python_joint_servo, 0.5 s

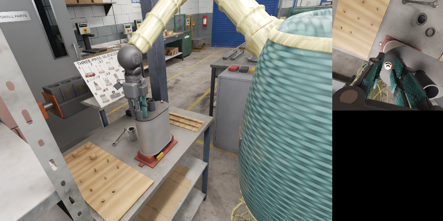R joints 140 33 38 126 -63 -54 74, 581 -137 261, 0 0 -100, -16 -99 0, 24. Torso joints 749. Base. Camera 240 414 627, 32 -81 -49, -94 -33 -7
arm.servo_j([2.440, 0.569, 0.655, 2.198, -1.097, -0.941, 1.296])
arm.gripper.move(0.024)
torso.move(0.749)
base.move(0.000, 0.000, 0.000)

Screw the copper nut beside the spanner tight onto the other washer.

arm.servo_j([2.324, 0.675, 0.806, 2.197, -1.192, -1.079, 0.296])
